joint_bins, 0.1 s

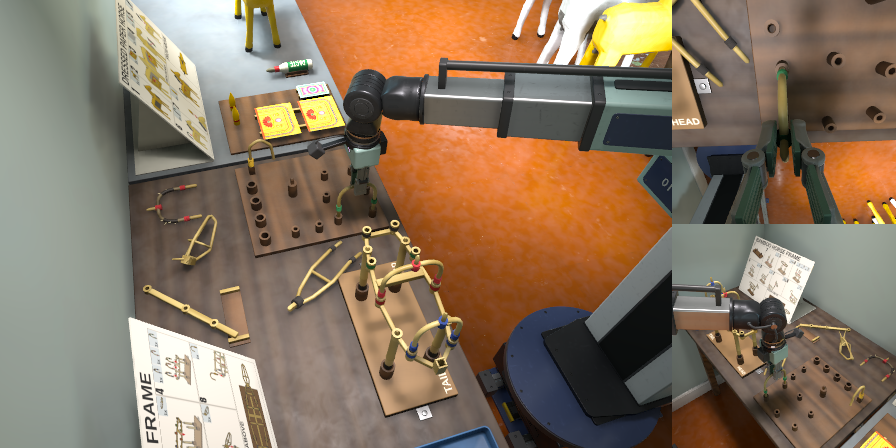R joints 31 81 105 105 0 -81 -31, 615 -347 114, 0 0 -100, 0 -100 0, 12. Torso joints 694. Base. Camera 884 317 884, -20 -59 -79, -96 29 3

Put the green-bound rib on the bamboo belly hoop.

126 133 126 126 128 123 130 1 128 128 128 128
